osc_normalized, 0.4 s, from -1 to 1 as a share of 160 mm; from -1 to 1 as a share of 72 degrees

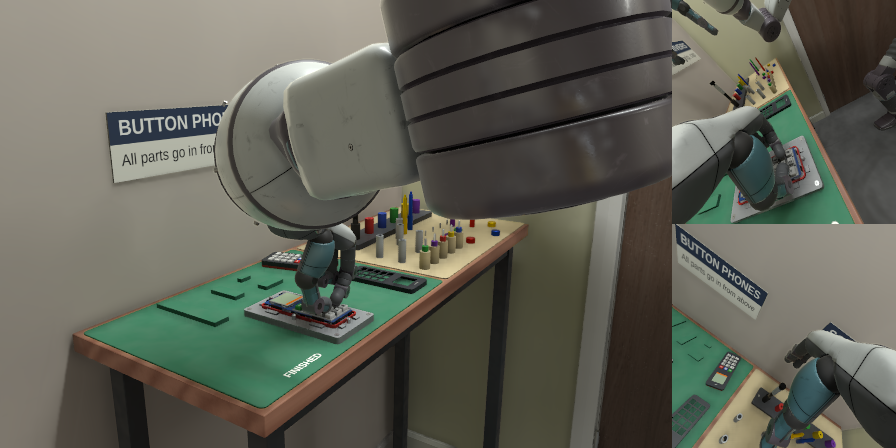R 711 -82 1058, 0 0 -100, 100 0 0, 119, tips 21 -14 152, 30 130 154, 6 130 155. L 632 252 827, 0 0 -100, -1 100 0, 0, tips 24 -43 134, 27 -73 135, 9 -55 86. Camera 254 901 1146, 47 -84 -25, -87 -49 -1

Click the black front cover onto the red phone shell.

[0.000, 0.000, 0.000, 0.000, 0.000, 0.000, -1.00, 0.000, 0.000, 0.000, 0.000, 0.000, 0.000, 0.000, 0.000, 0.000, 0.000, -0.001, 0.076, 0.000, 0.000, 0.000, 0.96, 0.000, 0.012, -0.006, -0.006, -0.012, 0.000, 0.000, 0.000, 0.030]
